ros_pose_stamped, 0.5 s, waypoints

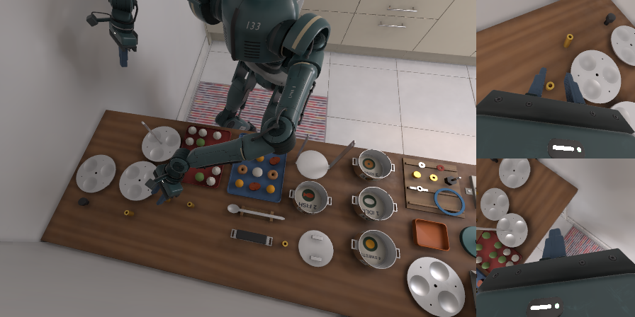R 448 -293 246, 50 -7 -86, -17 -99 -2, 0. L 704 120 81, 69 -18 -70, -25 -97 0, 36. Base. Camera 596 476 833, -24 -29 -93, -68 73 -6
right_pose: {position: {x: 0.4480, y: -0.2931, z: 0.2462}, orientation: {x: 0.961, y: -0.084, z: 0.262, w: 0.015}}
right_gripper: {position: 0.0000}
left_pose: {position: {x: 0.7038, y: 0.1202, z: 0.0814}, orientation: {x: 0.915, y: -0.117, z: 0.384, w: 0.052}}
left_gripper: {position: 0.0360}
base: {forward: 0.0000, left: 0.0000, turn_left: 0.000}

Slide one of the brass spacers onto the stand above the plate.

right_pose: {position: {x: 0.4481, y: -0.2932, z: 0.2463}, orientation: {x: 0.961, y: -0.084, z: 0.262, w: 0.015}}
left_pose: {position: {x: 0.6964, y: 0.1268, z: 0.0286}, orientation: {x: 0.916, y: -0.117, z: 0.379, w: 0.052}}
base: {forward: 0.0001, left: -0.0001, turn_left: 0.000}
